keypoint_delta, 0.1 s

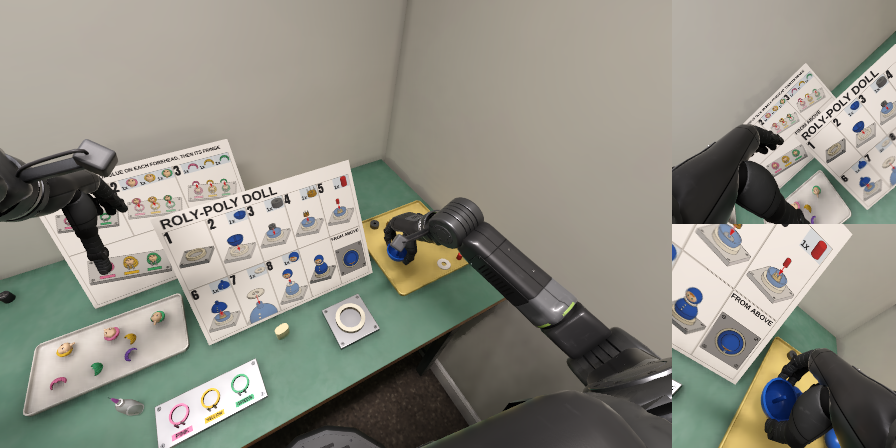R 154 585 450, 0 100 0, -42 0 91, 48, tips 15 14 124, 23 77 125, 6 77 125, -10 42 56, -22 42 51. L -327 332 285, 0 100 0, 32 0 -95, 96, tips 15 12 123, 21 -106 124, 4 -106 125, -13 -107 122, -28 -104 102. Base. Camera 674, 0 74 68, 100 0 0

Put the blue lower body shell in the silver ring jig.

R466500454495500514506500487t501514498i499493499m500494498r500499501l500500500 L500500500500500500500500500 B500500500
